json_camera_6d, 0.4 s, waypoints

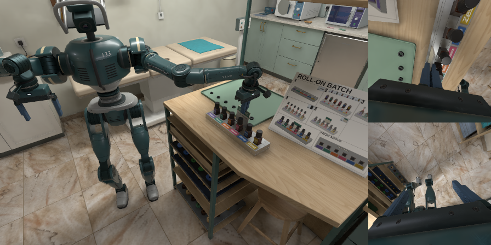R -559 -31 838, 4 80 60, -97 17 -16, 110. L 286 -56 1005, -1 76 65, -85 34 -40, 3. Base. Camera 685, -4 -80 -60
{"right": {"position": [-0.559, -0.031, 0.838], "rotation": [0.228, 0.574, -0.786, -0.973, 0.168, -0.160], "gripper": 0.110}, "left": {"position": [0.286, -0.056, 1.005], "rotation": [0.528, 0.556, -0.642, -0.849, 0.340, -0.404], "gripper": 0.003}, "base": [0.000, 0.000, 0.000]}

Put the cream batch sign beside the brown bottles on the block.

{"right": {"position": [-0.559, -0.031, 0.838], "rotation": [0.228, 0.575, -0.786, -0.973, 0.167, -0.160], "gripper": 0.110}, "left": {"position": [0.287, -0.051, 1.009], "rotation": [0.528, 0.556, -0.642, -0.849, 0.340, -0.404], "gripper": 0.000}, "base": [0.000, 0.000, 0.000]}
